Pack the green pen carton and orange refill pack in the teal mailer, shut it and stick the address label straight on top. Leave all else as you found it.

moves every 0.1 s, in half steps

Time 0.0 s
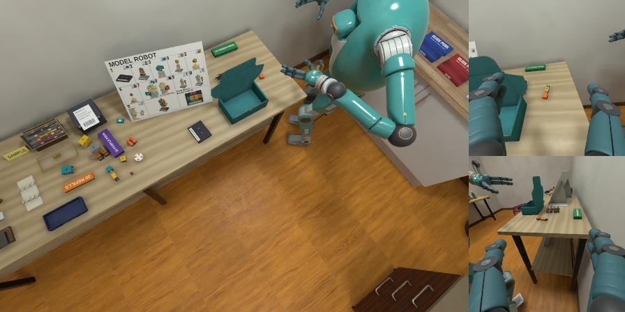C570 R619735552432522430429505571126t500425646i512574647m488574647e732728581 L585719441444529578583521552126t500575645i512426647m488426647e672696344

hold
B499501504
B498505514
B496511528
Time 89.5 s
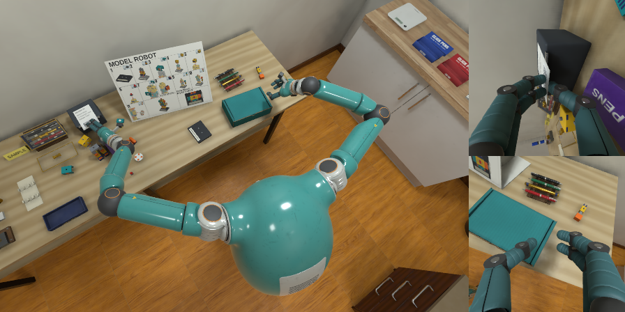C570 R560738420455577545557486581031t500476646i512524647m488523646e656702367 L353756375421524557515597480000t500508646i512492647m488493647e413703279

L496480505488500492500t500493496i500508497m500506497
L493474506485500489500
L492474507481500485500t500492497m500506498
L491470509478500486500t500493497
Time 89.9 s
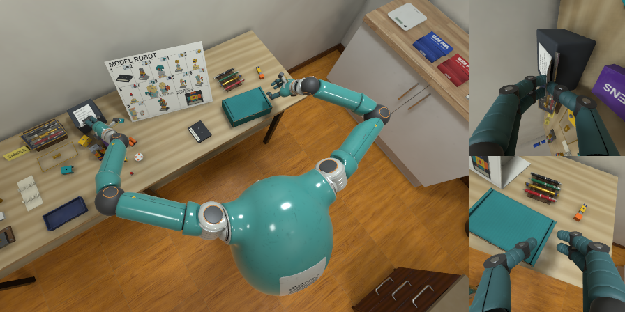C570 R560738420455577545557486581031t500476646i512524647m488523646e656702367 L352751377424537553523592468000t500507645i512494646m488493646e413698280

L491468509478500486500
L491468511479500484500m500508497
L491468511479500484500
L490464513479500484500
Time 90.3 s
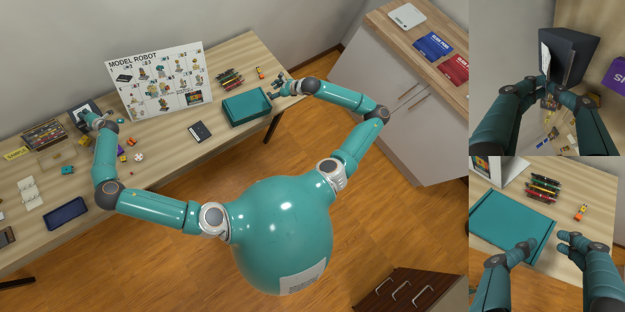C570 R560738420455577545557486581031t500476646i512524647m488523646e656702367 L350743379429553546533583454000t500507645i512494646m488494646e415692283

L492460514479500484500
L494458513482500487500
L500452511485500489500
L508448506489502491500e512476518
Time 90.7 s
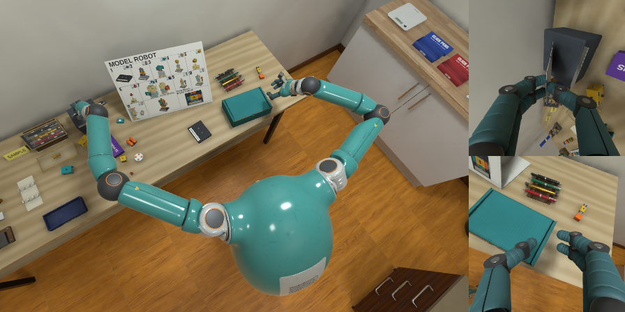C570 R560738420455577545557486581031t500476646i512524647m488523646e656702367 L349734381435565539540573445000t500507645i512494646m488494646e417688290

L529452498492508494500
L551456488495512498500
L573466478498516499500
L590474475500520500500
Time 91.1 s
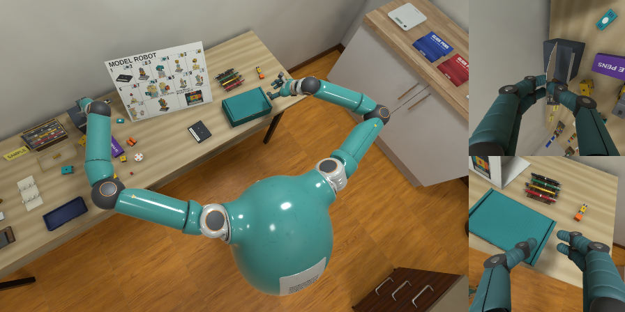C570 R560738420455577545557486581031t500476646i512524647m488523646e656702367 L362725378440567543535571439000t500507645i512494646m488494646e417683282

L601480475500522500500
L608482478500524500500
L609486485501528498500
L609490496501530498500
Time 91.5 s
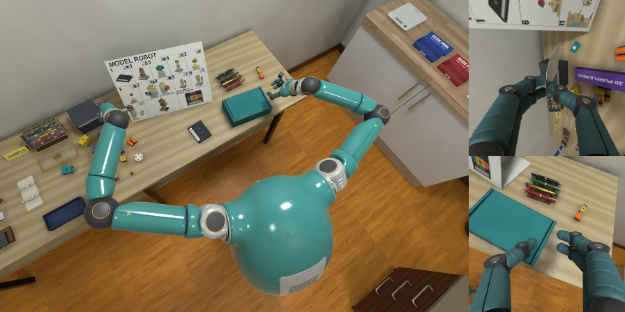C570 R560738420455577545557486581031t500476646i512524647m488523646e656702367 L386721374449567554523571433000t500507645i512494646m488494646e415682269

L614494509501532498500e502492481
L615496516500532500500e502490495
L616496521500534500500e503492503
L616500521501534498500e502494510
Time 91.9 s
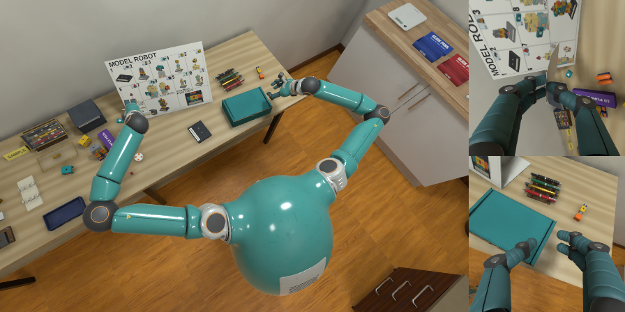C570 R560739420455577545557486581031t500476646i512524647m488523646e656702367 L411720378464567565506571430000t500507645i512494646m488494646e416680266

L615500523501534498500e503492517
L616498525501534498500
L615500527500534500500
L616502530500534500500
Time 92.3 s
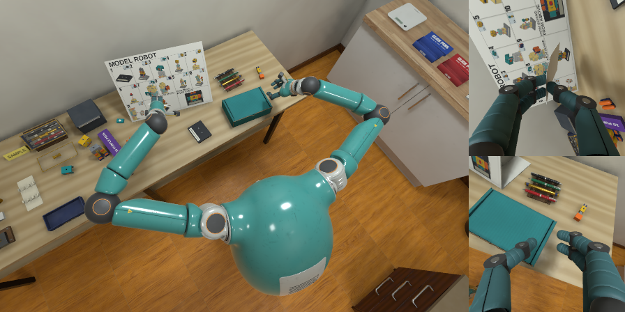C570 R560738420455577545557486581031t500476646i512524647m488523646e656702367 L437720384482566572488572431000t500507645i512494646m488494646e417679272

L614504534501534498500
L616502534501536498500e514486552
L612504533500534500500e519482556
L612502533500534500500e522486563
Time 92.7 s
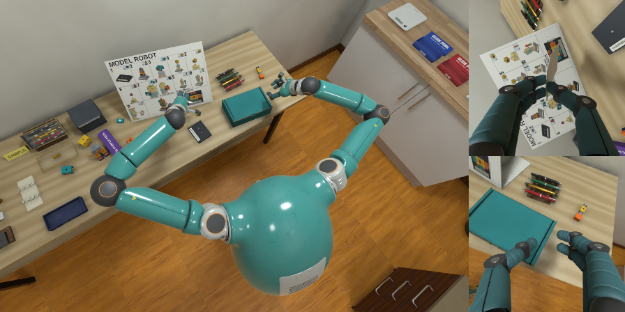C570 R560738420455577545557486581031t500476646i512524647m488523646e656702367 L463721391501566575471572437000t500507645i512494646m488494646e420676283

L613504535501534498500e523492565
L613506535503534499500e527494567
L616506534503534499500e533496569
L613506535501534498500e538498572
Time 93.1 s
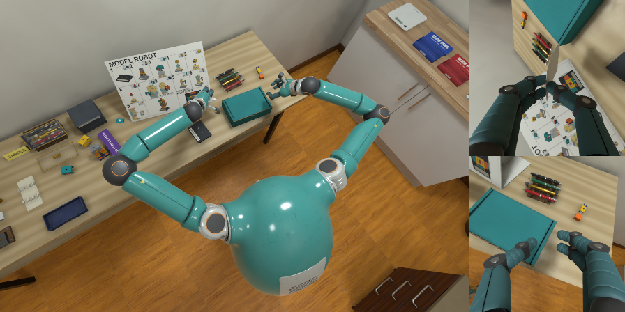C570 R560739420455577545557486581031t500476646i512524647m488523646e656702367 L488722398520566573457573447000t500507645i512494646m488494646e426674298

L611508536500534500500e541500571
L609510536500532500500e543504570
L607512535500532500500e549506568
L609512536503532499500e553512568
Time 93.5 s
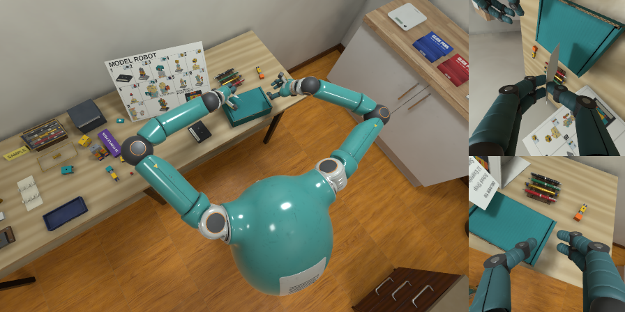C570 R560738420455577545557486581031t500476646i512524647m488523646e656702367 L512724406537566566445573459000t500507645i512494646m488494646e436675314

L603510533503530499500e555516564
L592510530501528498500e552518556
L571506523500522500500e544516544
L550506516500514500500
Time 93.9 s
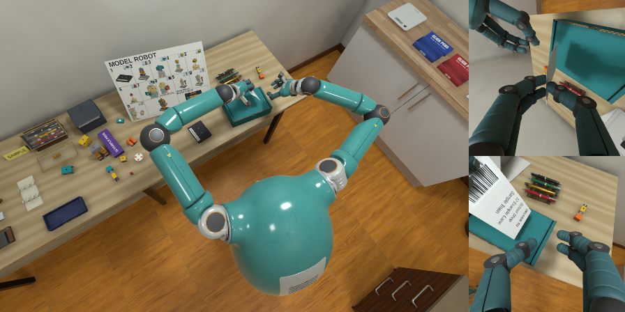C570 R560738420455577545557486581031t500476646i512524647m488523646e656702367 L531726412549565558438573470000t500507645i512494646m488494646e447678326

L525504509
L507502503501502498500
L500498500
hold
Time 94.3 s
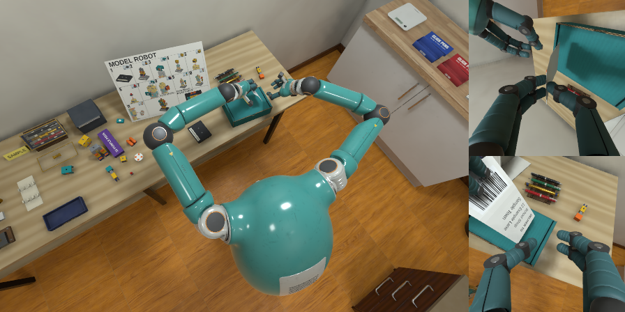C570 R560738420455577545557486581031t500476646i512524647m488523646e656702367 L533726412550565557439573471000t500507645i512494646m488494646e449680328

L500500500
L500508500
L502518501501500498500
L502528501i500504499m500507497
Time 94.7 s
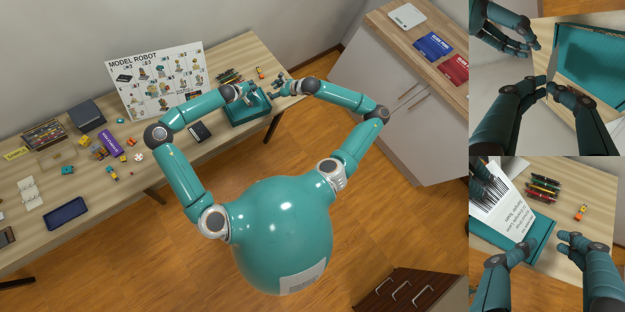C570 R560738420455577545557486581031t500476646i512524647m488523646e656702367 L533729413551564557439574471000t500507645i512494646m488494646e449681329

L500532500501502498500
L495532496
L489530495503500499500
L485528493502500496500i500506498
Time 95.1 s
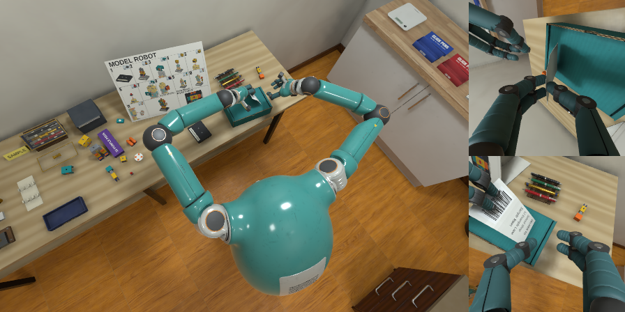C570 R560738420455577545557486581031t500476646i512524647m488523646e656702367 L532736412552563558440575473000t500507645i512493647m488495646e447684329

R498502499 L484528493502500496500
R487508499 L482530492502500496500e483510490
R475516498 L480530491502500495500
R462526496 L480530491502500495500
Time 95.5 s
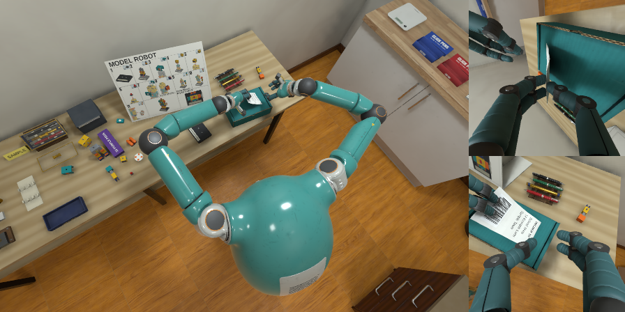C570 R557741419455577545557486581031t500476646i512524647m488523646e654704369 L528742410554560559443577474000t500507645i512493647m488495646e443687327

R456536496 L480532491502500496500
R458540496 L482530492502500495500
R467542496 L484530493502500495500
R479540497 L487526494502500495500
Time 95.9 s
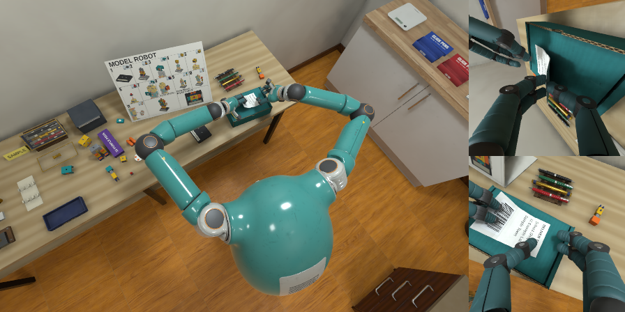C570 R548750418455577545557486581031t500476646i512524647m488523646e647711374 L524748408556557560445580475000t500507645i512493647m488495646e439693325

R491536500502500501500 L489522495502500495500
R498528499 L491518496
R501522498 L495514498502500496500
R500516500 L498506499
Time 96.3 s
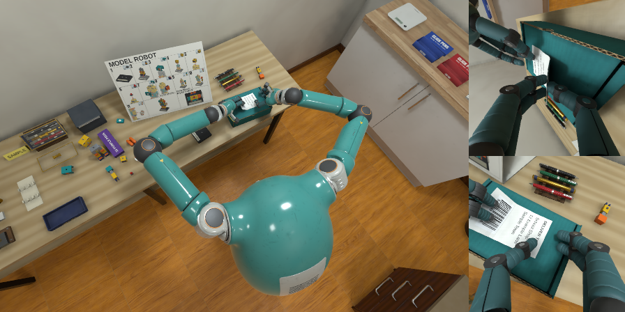C570 R548754418454576546557486581030t500476645i512524647m488523646e647714375 L522752407558554561448582476000t500507645i512494647m488494646e436698323

R502516501
hold
hold
Rt500498501
Rm500500501
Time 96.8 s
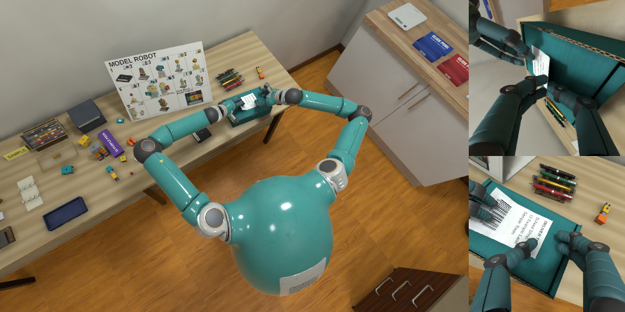C570 R548754418454576546557486581030t500476645i512524647m488523646e647715374 L522752407558554561448582476000t500508645i512494647m488494646e436698323

L501502503
hold
Rt500497501
Rm500501501
hold
Lt500495498i500503499m500505498
Lt500498499i500501499m500502499
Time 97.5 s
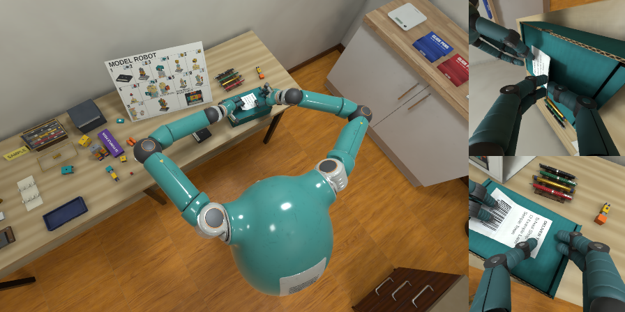C570 R548754418454576546557485581030t500476645i512524647m488523646e647715374 L523752407558554561448582476000t500508645i512494647m488494646e436698323

Lt500501500i500499500m500499500
Rt500497501 Lt500502500i500498500m500498500
Lt500504500i500496500m500497500
Rt500496501 Lt500505500i500495500m500495500
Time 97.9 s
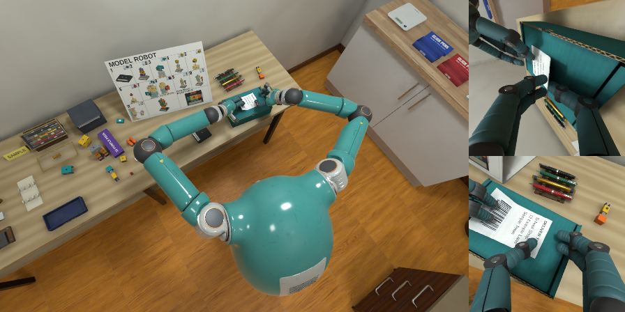C570 R548754418454576546557485581030t500476645i512524647m488523646e647715374 L523752407558554561448582476000t500510645i512492647m488492646e436698323

Lt500508500i500493500m500493500
Rm500502501 L499502502t500508500
Lt500508500
Lt500506501
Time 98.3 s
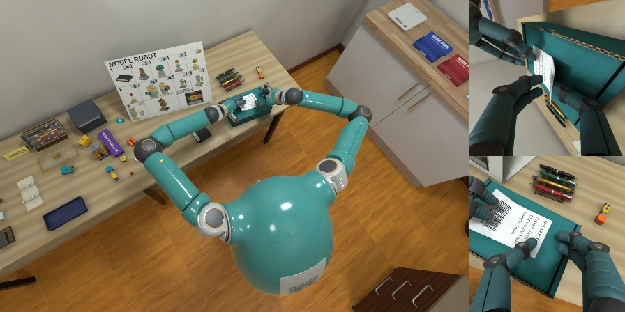C570 R548754419454576546557485581030t500476645i512524647m488523646e647715374 L523751408558554561448582477013t500516645i512486647m488486646e437698323

Lt500505501m500499500
Rt500496501m500503501 L497506501498500505500
L499504502495500511500
L501502503493498516500
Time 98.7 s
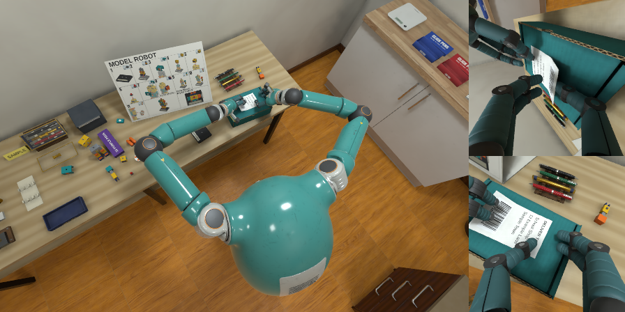C570 R548754418454576546557485581030t500476645i512524647m488523646e647715374 L523751408556558559444579475017t500520645i512485647m488485646e438695324

L504498502489498519500t500501500e526462516
L504498502488500521500
L502498501491500520500t500499500
Rt500495501 L496498498493500516500
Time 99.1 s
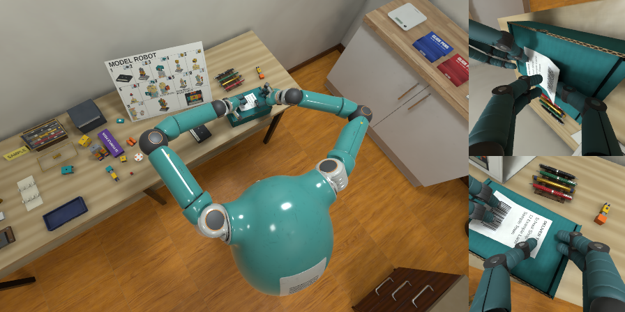C570 R548754419454576546557485581030t500476645i512524647m488523646e647714374 L523751408546570555434568469018t500520646i512485647m488485646e444688327

Rm500504502 L491496496494500513500t500498500
L484496493496498509500t500498500
R502516501 L475496491498498505500e492482488
Rt500498501 L471494491t500499500
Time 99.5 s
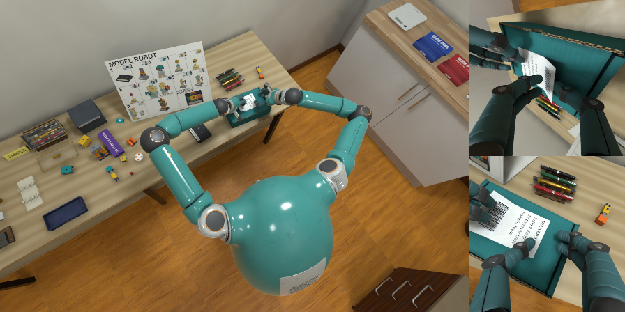C570 R547754418454576546557486581033t500473646i512524647m488523647e647715374 L521751406540575553429562467015t500518646i512485647m488485646e444685327

Rt500499501 L474494490t500498500
Rt500499501m500505501 L479496493
Rt500500501 L486498496
L495500498
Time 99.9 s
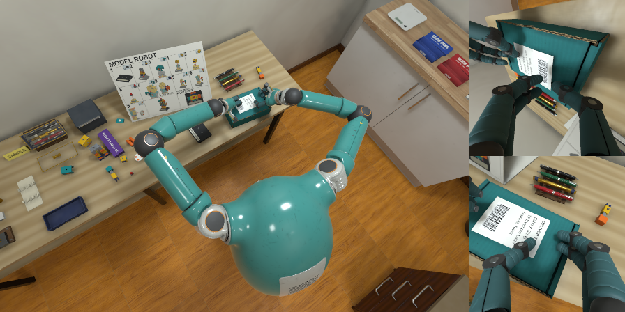C570 R547754418454576546557486581033t500474646i512524647m488523647e647715374 L516750404540574553429562467014t500516646i512485647m488485646e441684324

hold
Rt500501500 L499502502
hold
L503500503t500495500i500505500m500504500
L517502512m500505500
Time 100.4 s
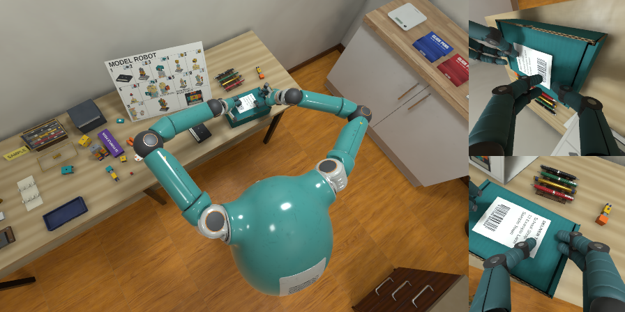C570 R547754418454576546557486581032t500474646i512524647m488524647e647715374 L516750404540574553429562467012t500515646i512486647m488486646e441684324

L534502522
Rm500503500 L550506529499498502500t500496498i500503499m500502499
Rt500501499 L558508532t500499500i500501500m500501500
Rm500502500 L551510529500498500500e547502532
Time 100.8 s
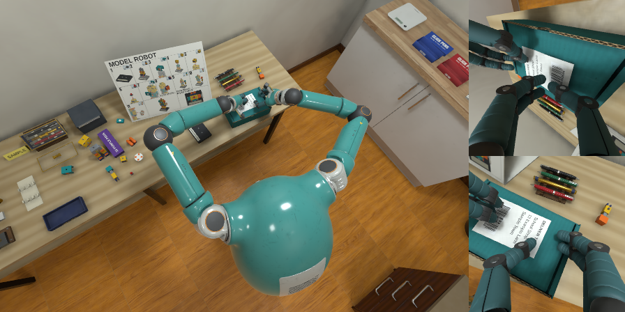C570 R547754418453576546557486581033t500474646i512524647m488525647e647715375 L525751409539575553429561466002t500510645i512490647m488490646e449686330

L535514520
Rt500502500 L517514510
L505514504
Rt500503500m500501501 L494514499t500501500
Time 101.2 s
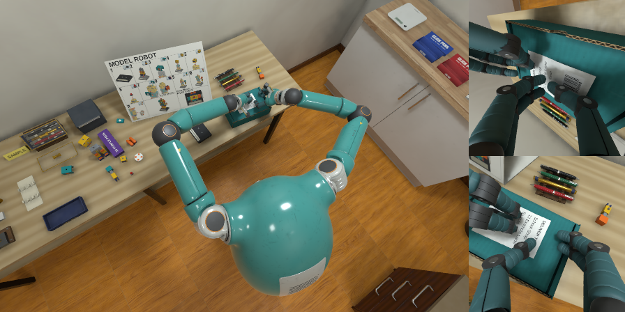C570 R547754418454576546557486581033t500474645i512524647m488525646e647715375 L530753412539575554429562466001t500509645i512490647m488490646e454686334

L486514496
L478512490t500504501
L469508486t500506502
L465506484
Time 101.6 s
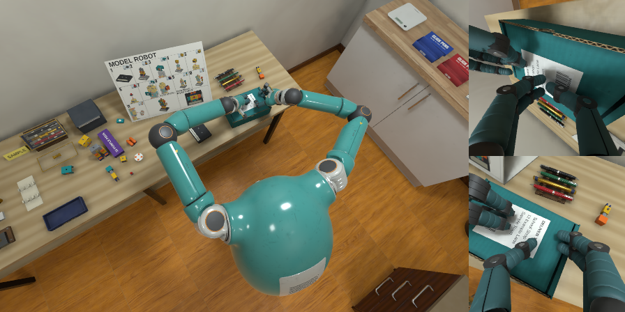C570 R547754418454576546557486581031t500476645i512524647m488524646e647715375 L526754410540574554429562466000t500507644i512490647m488490646e450687332

L464506486t500507503
Rt500501501 L473506488t500508503
L478506490
Rm500501502 Lt500509503
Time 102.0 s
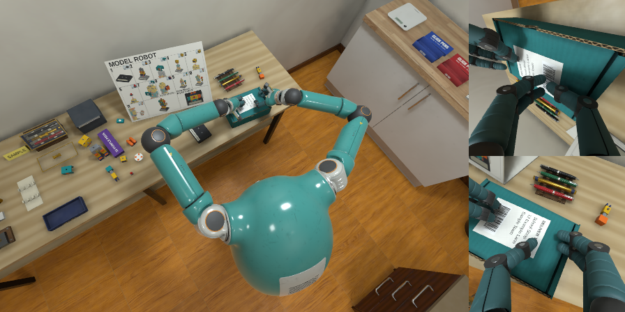C570 R547754418454576546557486581030t500476646i512524647m488524647e647715375 L521754407540574554429562466001t500508644i512490647m488490646e445687328

L494508499
Rt500499500 Lt500509503
Rm500501501 Lt500510504
R504514502t500497500i500503500m500504501 L496506500t500515504i500496500m500496500
R504504502t500489500i500509500m500513500 L496496500t500526503i500487500m500488500
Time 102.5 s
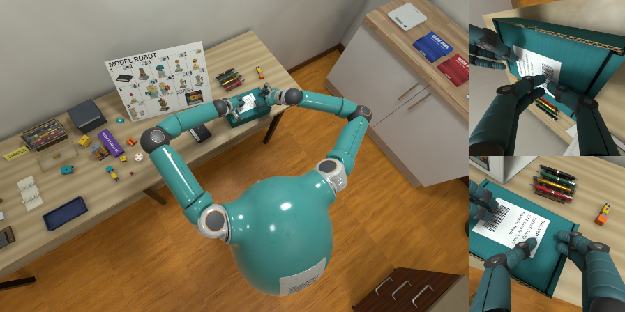C570 R547754418454576546557485581031t500475646i512524647m488523647e647715375 L520754407540574554429562466002t500509645i512490647m488489646e445687328

R504490502t500487500m500515500 L496484500t500535501i500480500m500480500
R502470501t500487500e500476500 L495468498t500539498i500481499m500481500e501478492
R503450499t500495500m500502500 L494454493t500533497i500487500e499470488
R510442491t500501500m500498500 L492446483e491468481
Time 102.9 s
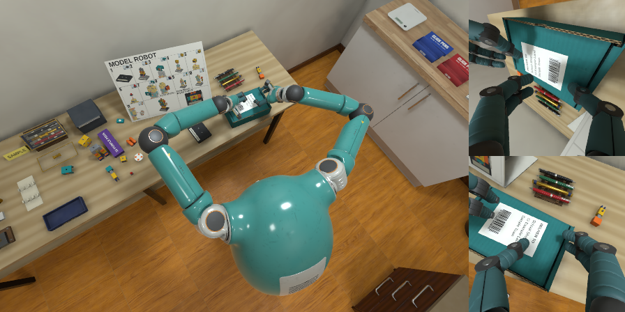C570 R548748419455577546557486581054t500463646i512532647m488536647e647711375 L520747407539575554429562466061t500547644i512470646m488469647e444682326

R522444486t500503500 L492444470t500495501e481466469
R538448478 L490448449t500483502i500499500e474464460
R552454471m500498499 L485458432t500483502
R563458462m500499499 L479462419t500489501
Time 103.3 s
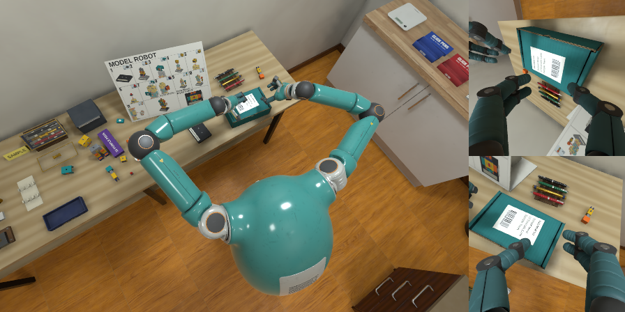C570 R556737414455577546557486581051t500465646i512533647m488534647e654702369 L517736396539575554429562466055t500539645i512467647m488467647e439675317

R569462459 L479464414
R566466460 L480468417
R562468464 L481474424e469478438
R548476471 L487480441e478484451
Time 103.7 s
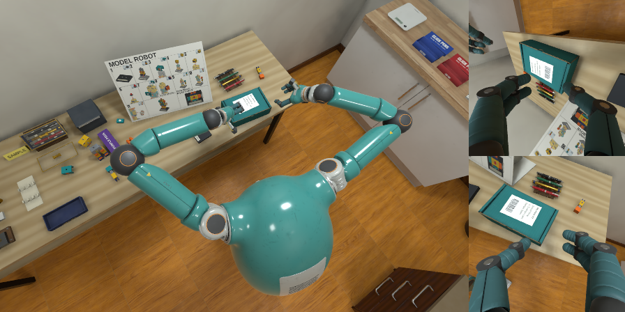C570 R570729406455577546557486581050t500465646i512533647m488533646e666687352 L513729379539575554429562466050t500534646i512467647m488467647e430670304

R535482481 L491486457
R517492490 L495494478
L498496495
hold
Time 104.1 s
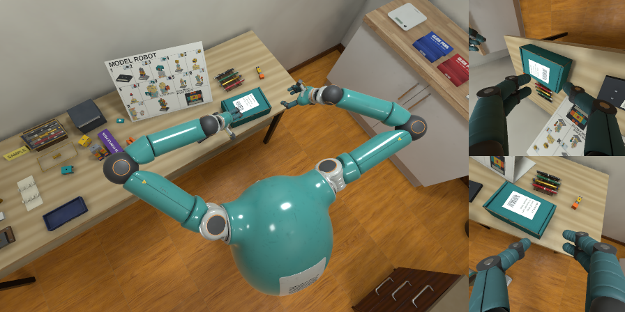C570 R575727403455577545557486581050t500465646i512533647m488533646e669681344 L511726373539575553429562466050t500534646i512467647m488467647e428670299

hold
hold
hold
hold
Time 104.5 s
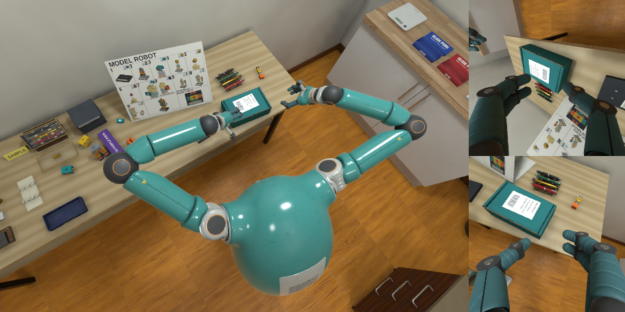C570 R575727403455577545557486581050t500465646i512533647m488533646e669681344 L511726373539575553429562466050t500534646i512467647m488467647e428670299

hold
hold
hold
hold
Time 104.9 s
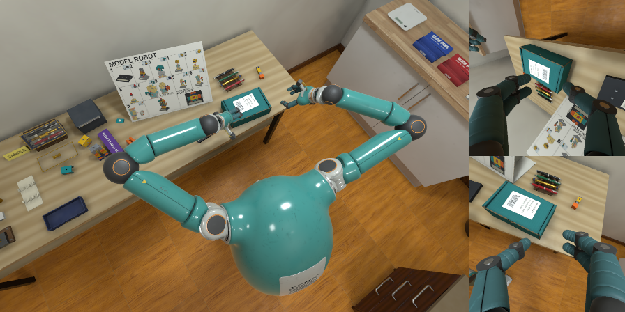C570 R575727403455577545557486581050t500465646i512533647m488533646e669681344 L511726373539575553429562466050t500534646i512467647m488467647e428670299

done
